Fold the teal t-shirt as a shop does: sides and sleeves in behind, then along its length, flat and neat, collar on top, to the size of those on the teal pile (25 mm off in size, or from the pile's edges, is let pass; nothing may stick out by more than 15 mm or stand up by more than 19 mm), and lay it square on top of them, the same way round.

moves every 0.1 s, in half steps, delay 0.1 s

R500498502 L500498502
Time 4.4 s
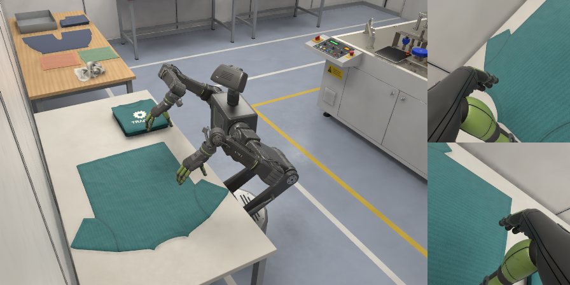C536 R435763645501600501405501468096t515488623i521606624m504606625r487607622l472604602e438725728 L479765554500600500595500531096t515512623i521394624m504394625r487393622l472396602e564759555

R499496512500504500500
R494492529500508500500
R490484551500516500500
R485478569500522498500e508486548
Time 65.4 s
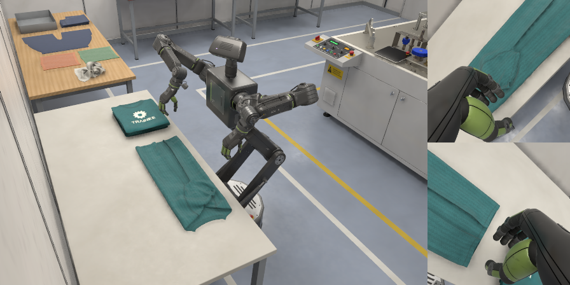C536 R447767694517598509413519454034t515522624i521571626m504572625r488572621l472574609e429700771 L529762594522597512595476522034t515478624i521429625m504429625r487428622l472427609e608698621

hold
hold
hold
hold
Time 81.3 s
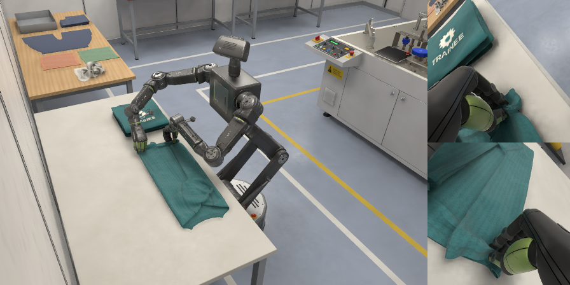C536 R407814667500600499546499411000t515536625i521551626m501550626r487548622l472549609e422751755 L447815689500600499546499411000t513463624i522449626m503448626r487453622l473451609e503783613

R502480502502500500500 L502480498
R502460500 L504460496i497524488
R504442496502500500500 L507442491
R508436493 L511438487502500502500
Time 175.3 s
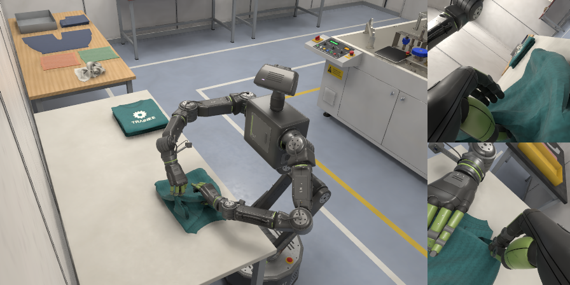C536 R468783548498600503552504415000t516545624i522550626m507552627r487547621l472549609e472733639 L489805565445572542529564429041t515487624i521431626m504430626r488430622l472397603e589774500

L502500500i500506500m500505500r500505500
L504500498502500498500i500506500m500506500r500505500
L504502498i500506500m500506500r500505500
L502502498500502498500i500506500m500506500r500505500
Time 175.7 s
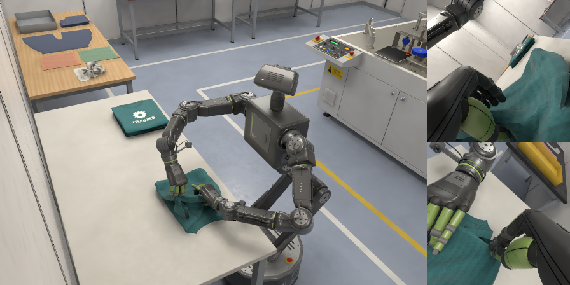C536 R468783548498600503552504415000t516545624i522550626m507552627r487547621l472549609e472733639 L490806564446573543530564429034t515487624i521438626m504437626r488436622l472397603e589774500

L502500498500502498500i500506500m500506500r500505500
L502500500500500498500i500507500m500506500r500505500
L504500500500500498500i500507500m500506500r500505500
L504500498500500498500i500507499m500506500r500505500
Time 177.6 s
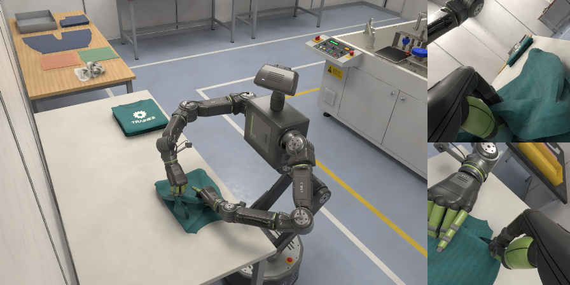C536 R468783548498600503552504415000t516545624i522550626m507552627r487547621l472549609e472733639 L491807563450574544532563429000t516470623i519455623m505456623r488453622l472397603e590773500

R500496504 L504488504500502496500
L504478506499502490500t500489497
R498492506500500502500 L505466510497502488500
R496492506 L507460512497502488500
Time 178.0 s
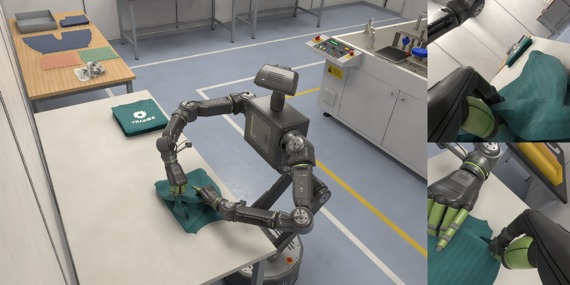C536 R468783548498600503552504415000t516545624i522550626m507552627r487547621l472549609e472733639 L491805563453576544533562429000t516470623i521456624m505456623r488453622l472397603e589771499

R497492508 L507458512497502486500t500489497e485454483
R499490508502500500500 L507458512497502486500
R499488508502500502500 L505458514497502486500
R498490506502502502500 L505460516495502486500
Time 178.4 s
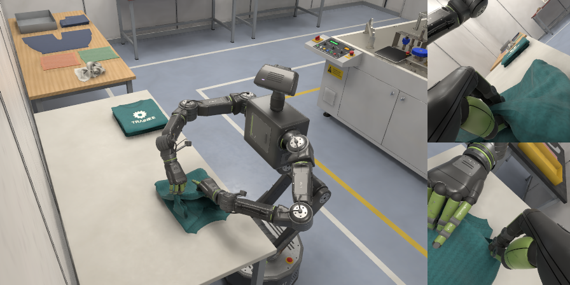C536 R467781549498600504552505415000t516545624i522550626m507552627r487547621l472549609e471732639 L493796565461581543538557427000t516470623i521456624m505456623r488453622l472397603e586761495

R497490508502502502500 L503460518495504486500
R497488508502500502500 L502460520495502486500
R497486508502500502500 L502460522495502488500
R499486508502502502500 L504462522495502490500e478460498
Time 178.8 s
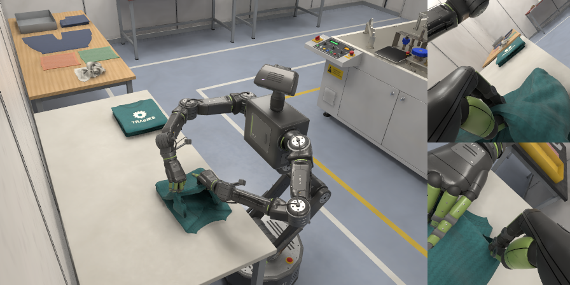C536 R466779550496600506552507415000t516545624i522550626m507552627r487547621l472549609e471731639 L493788568470586542542551425000t516470623i521456624m505456623r488453622l472397603e581753494

R497488508502502502500 L504462520495502490500
R497488508 L504464520495502490500
R498490506502500500500 L503472518497500492500
R498492504 L503480512498500494500
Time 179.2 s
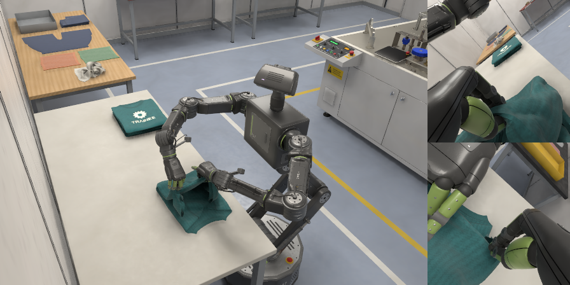C536 R465777552495600508551509414000t516545624i522550626m507552627r487547621l472549609e471729640 L494780572478589539545545423000t516470623i521456624m505456624r488453622l472397603e576745494

hold
Lt501489497
hold
hold
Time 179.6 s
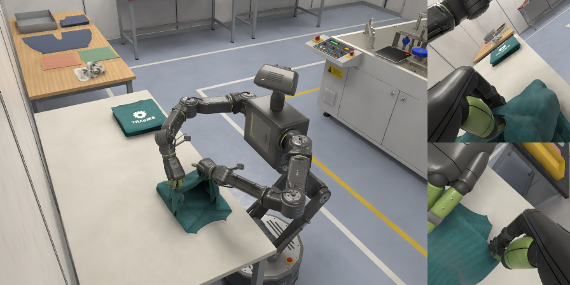C536 R465776552496600509551510414000t516545624i522550626m507552627r487547621l472549609e472728639 L494778573480590538546543422000t516469623i521456624m505456624r488453622l472397603e575743494

hold
hold
hold
hold
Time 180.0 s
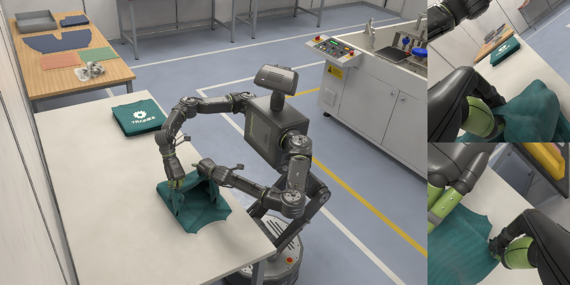C536 R465776552496600509551510414000t516545624i522550626m507552627r487547621l472549609e472728639 L494778573480590538546543422000t516469623i521456624m505456624r488453622l472397603e575743494

hold
hold
hold
hold
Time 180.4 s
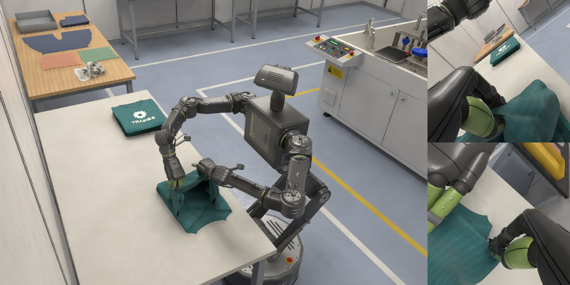C536 R465776552496600509551510414000t516545624i522550626m507552627r487547621l472549609e472728639 L494778573480590538546543422000t516469623i521456624m505456624r488453622l472397603e575743494

hold
hold
hold
hold
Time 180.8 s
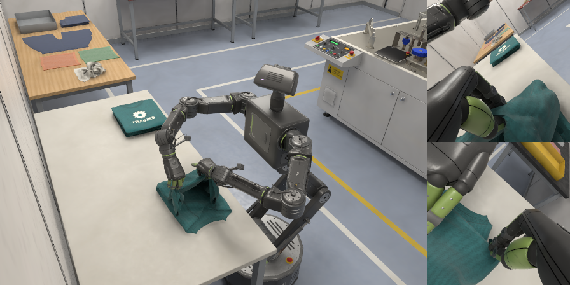C536 R465776552496600509551510414000t516545624i522550626m507552627r487547621l472549609e472728639 L494778573480590538546543422000t516469623i521456624m505456624r488453622l472397603e575743494

hold
hold
R499486510 L497486508
R496474520500500502500 L491472513
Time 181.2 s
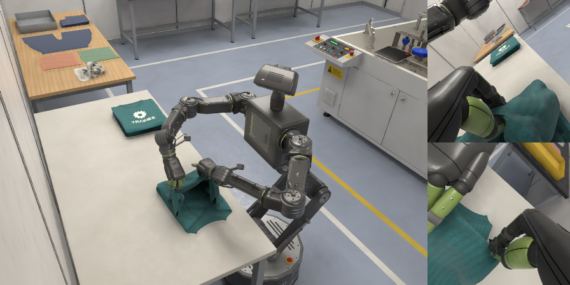C536 R465776552496600509551510414000t516545624i522550626m507552627r487547621l472549609e472728639 L494778573480590538546543422000t516469623i521456624m505456624r488453622l472397603e575743494

R488462531 L486460521498498498500
R485454539502500502500 L482454527496498498500
R483450543 L478454532
R481452544502498500500 L478454534498498498500e457460519
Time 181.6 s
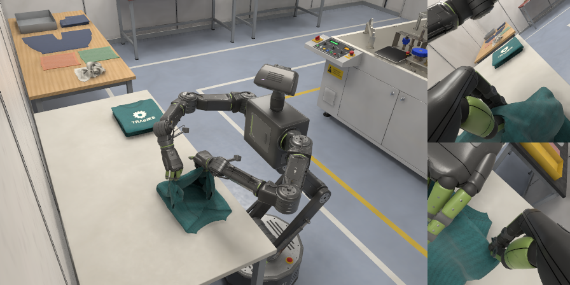C536 R462768559494599510551511414000t516545624i522550626m507552627r487547621l472549609e471724644 L490769578481591537547542422000t516469623i521455624m505456624r488453622l472397603e570738495

R481454546 L477454538494498496500
R479454546500500500500 L477454542492500497500
R477456546498500500500 L477458546492500497500
R475458546 L476458548492500497500
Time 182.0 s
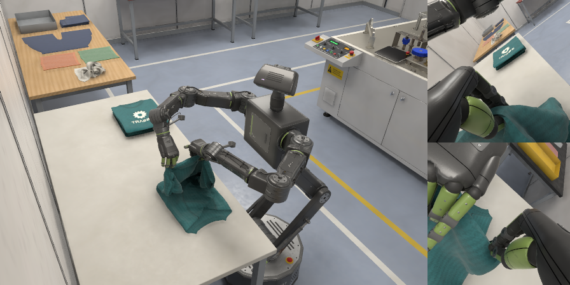C536 R457758568494599510551511415000t516545624i522550626m507552627r487547621l472549609e470720651 L485760585483593533548537420000t516469623i521455624m505456624r488453622l472397603e560729500

R476460548 L474462550492500497500
R474462550498500498500 L474464552492498497500e451452546
R472468550 L474470554490498495500e452452552
R472472554496500498500 L472474554488500495500e450456558
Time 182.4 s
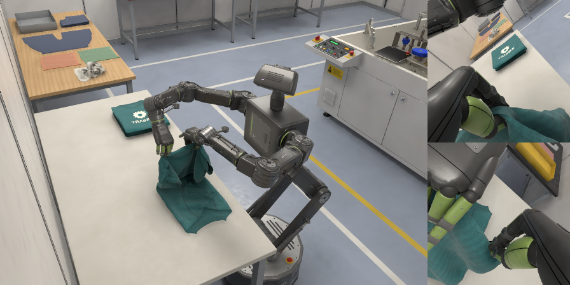C536 R450750578495600508551510415000t516545624i522550626m507552627r487547621l472549609e469717658 L478752596486595527550530419000t516469623i521455624m505456624r488453622l472397603e550719508

R472474554494500498500 L470476554488500495500e453462562
R470476554494500496500 L470476556488500495500e455466566
R472480554496500496500 L472482556488500495500e455472570
R472484552496500498500 L472484554490500495500e459478569
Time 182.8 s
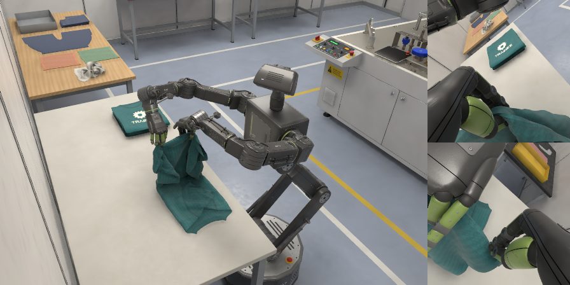C536 R443745590497600504551505414000t516545624i522550626m507552627r487547621l472549609e469717666 L471748608491598517550519416000t516469623i521455624m505456624r488453622l472397603e539710522

R477488544496500498500 L477488544492500495500
R486492531 L486492531494500496500
R495496514 L495494514496500500500
R502496500
